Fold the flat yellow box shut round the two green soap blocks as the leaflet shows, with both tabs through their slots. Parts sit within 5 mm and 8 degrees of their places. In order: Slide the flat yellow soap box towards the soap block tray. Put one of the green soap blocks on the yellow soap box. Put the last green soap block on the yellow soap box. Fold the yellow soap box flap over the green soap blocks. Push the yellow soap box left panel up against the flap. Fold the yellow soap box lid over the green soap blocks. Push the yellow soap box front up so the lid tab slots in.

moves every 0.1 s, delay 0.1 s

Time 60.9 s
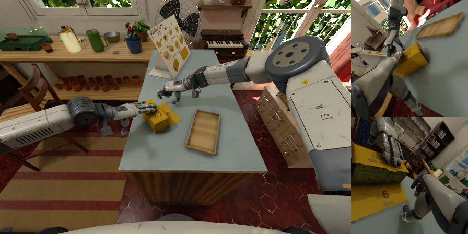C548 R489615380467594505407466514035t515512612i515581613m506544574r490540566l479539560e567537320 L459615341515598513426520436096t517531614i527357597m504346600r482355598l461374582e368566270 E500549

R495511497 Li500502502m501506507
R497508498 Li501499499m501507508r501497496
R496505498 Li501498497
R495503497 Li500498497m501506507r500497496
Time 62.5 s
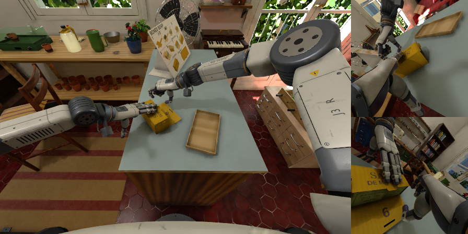C548 R479607373466594505407466514035t517512611i515581613m506544574r490540566l479539560e565529318 L459616340515598512426519436096t517531614i527354595m504341595r482352594l461374582e368567270 E500549

R487491492 Li500498498r499500500
R486493491 Li501498497m500502503r500501501
R487496492 Li501498497
R489497493 Li501498497r500502502
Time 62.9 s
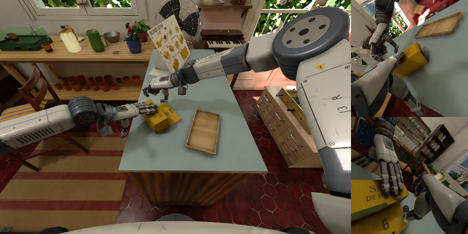C548 R474603369466594505407466514036t515512611i515581613m506544574r490540566l479539560e563526317 L459616340515598512426519436096t517531614i527354594m504342596r482351593l461374582e368567270 E500549

R491498494 Li501498497m500501502r500504505
R492500494 Li500498497m500500501
Li500498496m500499499r501505506
R498501499 Li500499499r501506507
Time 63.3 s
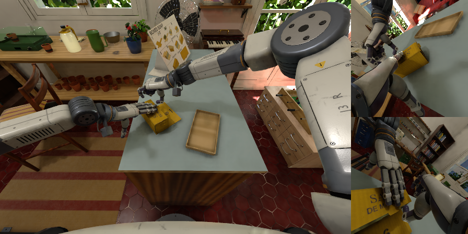C548 R470602366466594505407466514036t515512611i515581613m506544574r490540566l479539560e561524317 L459616340515598512426519436096t517531614i528353593m504342596r482353595l461374582e368566270 E500549

Lm500502503r501507508
Lm500503504
R502500502 Li500501501m500502503
R510499508 Lr501507507
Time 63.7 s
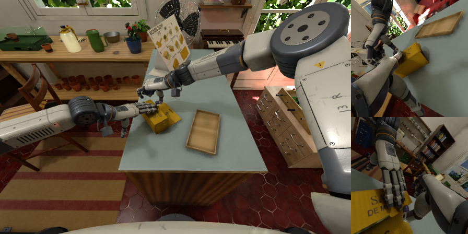C548 R469602366466594505407466514036t515512611i515581613m506544574r490540566l479539560e561524317 L459616340514598513426519436096t517531614i528352592m504343597r482354596l461374582e368567270 E500549

R519498514 Li499502502m500502502
R526498518 Li499503504m499500500r502507507
R530500521 Lm500500499r502505506
R529505521 Lm500502503r501504505
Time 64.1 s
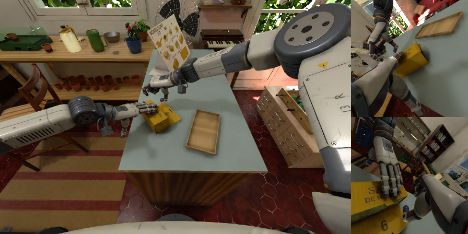C548 R476602371466594505407466514036t515512611i515581613m506544574r490540566l479539560e564525317 L459615341515598513426519436096t517531614i527355595m504343597r482355597l461374582e368566270 E500549

R527512519 Li500502502r501503504
R520521514 Li501501500m500504505r501504505
R512527509 Li501500500m500501501r501505506
R506527505 Li501502502m501500499r501504504
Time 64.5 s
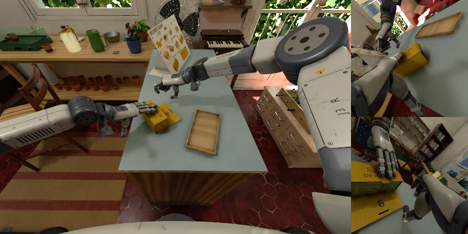C548 R487606378466594505407466514036t515512611i515581613m506544574r490540566l479539560e567530318 L459615341515598513426519436096t517531614i527356595m504343598r482354597l461374582e368566270 E500549

R502522502 Li500503504m501501502r501501501
R500513501 Li499503504m501504505r500499499
Li498504505m500507508r500501500
Li498505505r499499499
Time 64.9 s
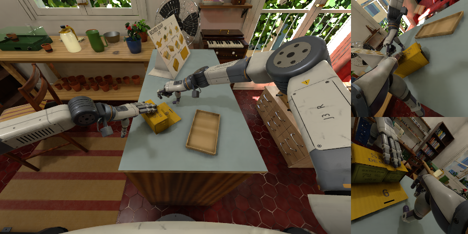C548 R489615380466594505407466514036t515512611i515581613m506544574r490540566l479539560e567537320 L459616340515598513426519436096t517531614i527355596m505343598r483353596l461374582e368566270 E500549

Li498503503m499507508r499498497
R499501499 Lm500507508r500501500
R495505498500499500500 Li500503503r500499499
R491509497500497500500 L499504499498500502500m501507508
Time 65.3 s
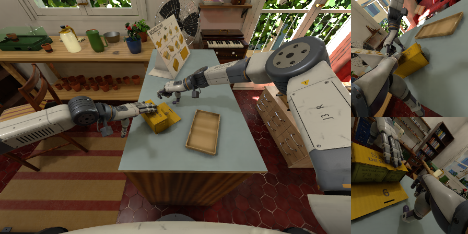C548 R488615379466594505407466514036t515512611i515581613m506544574r490540566l479539560e567537320 L459615340515598513426520436096t517531614i526357597m504345600r482354596l461374582e368566270 E500549

R491511496 Li501502503
R493509497 Li502502503m502507508r500498496
R495506497 Lm502507508r500499499
R495504497 L499504499m502507508
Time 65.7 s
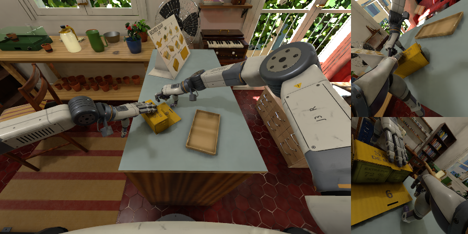C548 R485619378466594504407466512036t515512611i515581613m506544574r490540566l479539560e565540320 L459615340515598513426520436096t517531614i527356597m504345600r482352594l461374582e368566270 E500549

R495502496 Li501501500
R494500496 Li501499498r500501501
R495495497500499500500t501500501 Li500498497
R496490497 Li499499499r500502502
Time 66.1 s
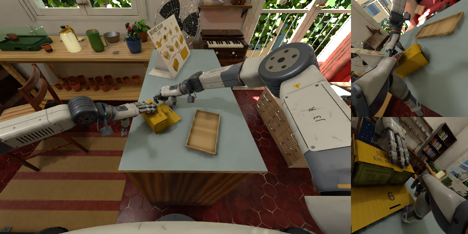C548 R483620377466594505407466512036t513511611i515581613m506544574r490540566l479539560e565540320 L459615341515598513426520436096t517531614i527356596m505345600r482352593l461374582e368566270 E500549

R495486496t503501500 Li499501501m500507508r500503503
R494484496
R492483495t504502500 Li500501502
R491483493t504502500 Li500501502m500507507r501501502
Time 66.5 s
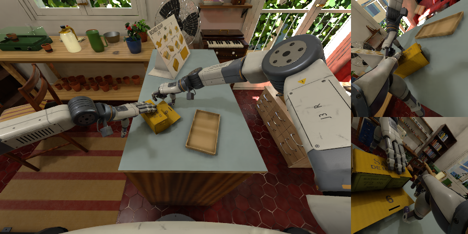C548 R482614376466594505407466511037t513511612i515581613m506544574r490540566l479539560e565536320 L459615340515598513426520436096t517531614i527356596m504345600r482355596l461374582e368566270 E500549

R488483492t504502500 Li500502503r501502503
R487485491 Li500503503m500507508r502502503
R486488490t504502500 Li500502502m500506507r502503504
R485489489 Li500500499
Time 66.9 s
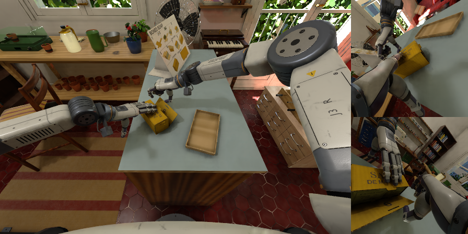C548 R479607373466594504407466511036t515512612i515581613m506544574r490540566l479539560e564530318 L459615341515598513426520436096t517531614i527356597m504345600r482355597l461374582e368566270 E500549

R485491489 Li500501500m500507508r501500500
R487493491 Lr501497497
R488496492 Lm501507508r500497497
R489497493 Li500502504m501507508r499498497
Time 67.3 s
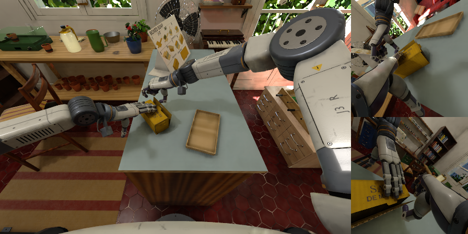C548 R473603368466594504407466511035t517513612i515581613m506544574r490540566l479539560e562526317 L459615341515598513426520436096t517531614i527357596m504345600r483354597l461374582e368566270 E500549

R490498493 Lm501507508r499498497
R491499494t499500500 Lm501507507r499501501
Li501500500m501506507r500503503
Li501498497m501507507r500503504
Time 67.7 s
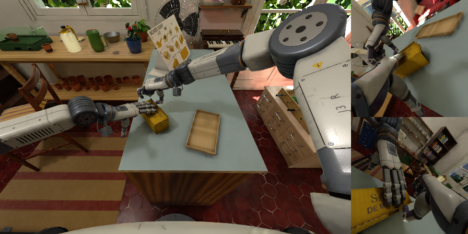C548 R469602366466594504407466511036t515511612i515581613m506544574r490540566l479539560e560525317 L459615341515598513426520436096t517531614i527357597m504345600r482352594l461374582e368566270 E500549

Rt502502499 Lm501507508
R498501499 Li500497497m501507508
Rt502503499 L499503499
R499500500 L499499499i500498497r500499498
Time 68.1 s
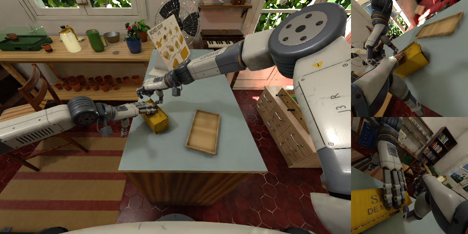C548 R469602365466594504407466511037t514511612i515581613m506544574r490540566l479539560e560524317 L459615340515598513426520436096t517531614i527355596m504345600r482354597l461374582e368566270 E500549

R501498501 L499494499i500501500m501507507r500498496
R504492503 L499490499i500502503m501505506r500499498
R508486506 L499486499i500502503r500501501
R516482512t500499500 L496476497m500500499r500502503
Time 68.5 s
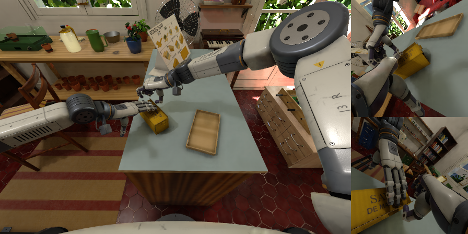C548 R470601365466594504407466511034t516513611i515581613m506544574r490540566l479539560e561524316 L459613340514598512426518436096t517531614i527355595m505349605r482353594l461374582e368566270 E500549

R523481518t499499500 L491469493i500500499m500497497
R528481521 L482472485i500500499m499496496
R529482521 L475478479500499500500i500501500m499498497
R525484518 L470483476500498500500i500501501m499497497
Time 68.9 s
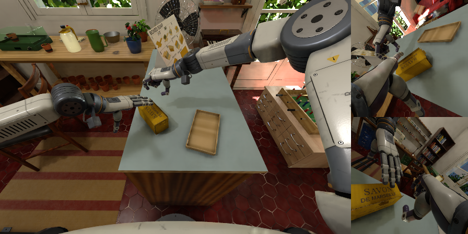C548 R478593372466594504407466511035t516512611i515581613m506544574r490540566l479539560e564520315 L455602337513598511425517436096t517531614i527356596m505347603r482355597l461374582e365561265 E500549

R518488514 L471485477m500497496
R510494508 L475487480499499500500i500500501m500497496
R503499503 L482490485m500497496
L490495492500499500500
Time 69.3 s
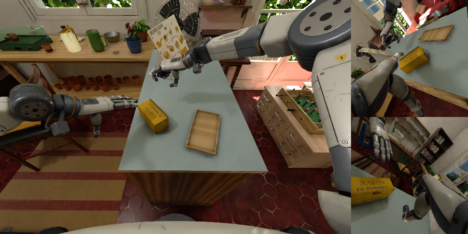C548 R486588378466594504407466511035t515512611i515581613m506544574r490540566l479539560e566519315 L443595327513598512427518434096t517531614i527357597m504346602r482355597l461374582e360555249 E500549

hold
Lm500497496
Li500500499
hold
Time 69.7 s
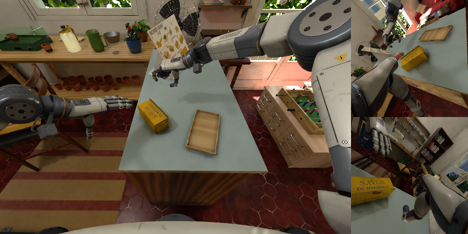C548 R486588378466594504407466511035t515512611i515581613m506544574r490540566l479539560e566520315 L440594325513598512428518433096t517531614i527357597m504345600r482355597l461374582e360553244 E500549

hold
hold
Li500500501
hold
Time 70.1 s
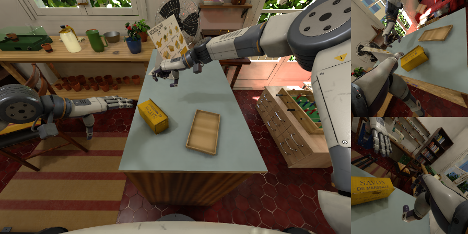C548 R486588378466594504407466511035t515512611i515581613m506544574r490540566l479539560e566520315 L440594325513598512428518433096t517531614i527357596m504343598r482355597l461374582e360553244 E500549

Li500500501
hold
Li500500499
Li500498497
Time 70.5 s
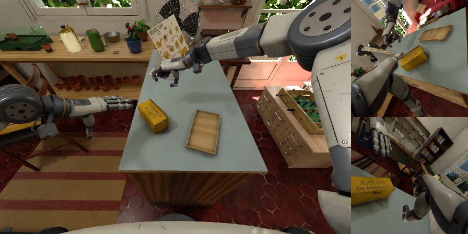C548 R486588378466594504407466511035t515512611i515581613m506544574r490540566l479539560e566520315 L440594325513598512428518433096t517531614i527356597m504343598r482355597l461374582e360553244 E500549

Li500499498
Li500500501
hold
Li500501501
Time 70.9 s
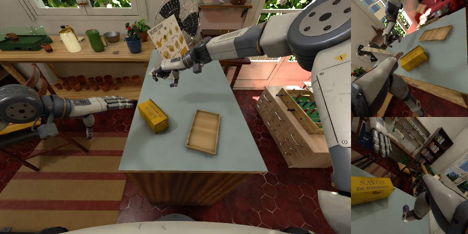C548 R486588378466594504407466511035t515512611i515581613m506544574r490540566l479539560e566520315 L440594325513598512428518433096t517531614i527356596m504343598r482355597l461374582e360553244 E500549

Li500499499
hold
Li500501500
Li500499499
Li500500499
Li500501501
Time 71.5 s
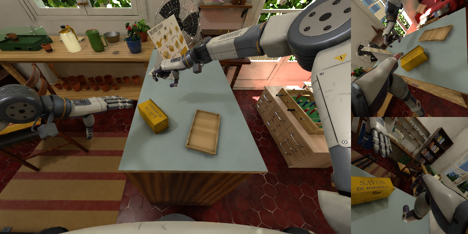C548 R486588378466594504407466511035t515512611i515581613m506544574r490540566l479539560e566520315 L440594325513598512428518433096t517531614i527356596m504343598r482355597l461374582e360553244 E500549

Li500499499
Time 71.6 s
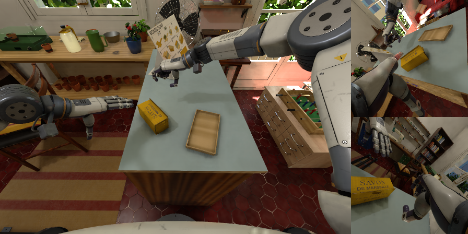C548 R486588378466594504407466511035t515512611i515581613m506544574r490540566l479539560e566520315 L440594325513598512428518433096t517531614i527354594m504343598r482355597l461374582e360553244 E500549

Li500497497
Li500497497
Li500499498
hold
Li500497497
Li500497497
Li500498497
Li500501501
Li500499498
hold
Li501497497
hold
Li500498497
Li500501501
Li500503503
Li500503503
done
